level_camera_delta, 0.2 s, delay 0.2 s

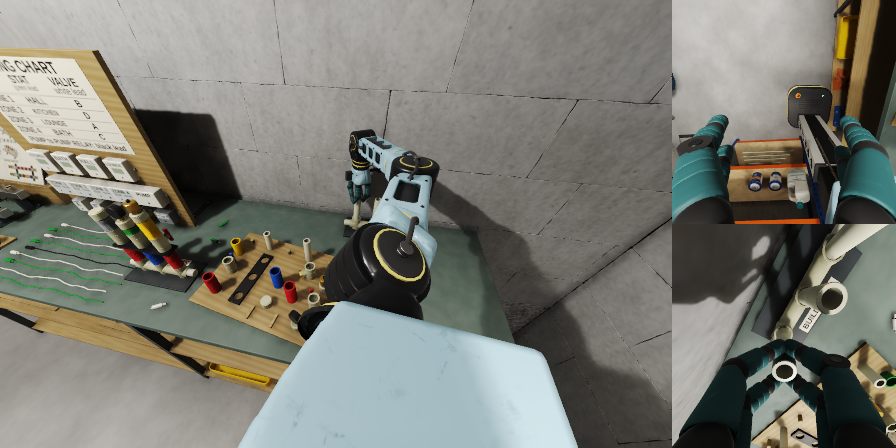R 84 509 689, 0 100 -2, 35 -1 -94, 0, tips 19 -5 131, 19 6 131, -19 5 131, -19 -6 131. L -301 266 -270, 0 100 0, 27 0 96, 112, tips 19 66 131, 19 -66 131, -19 -66 131, -19 66 131. Base. Head -74 43. Camera 663, 0 68 73, 100 0 0

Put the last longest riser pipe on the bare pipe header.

R501503499500500500500t500511495i500484491m500485492r500515492 L500500500500500500500 B500500500 E501500
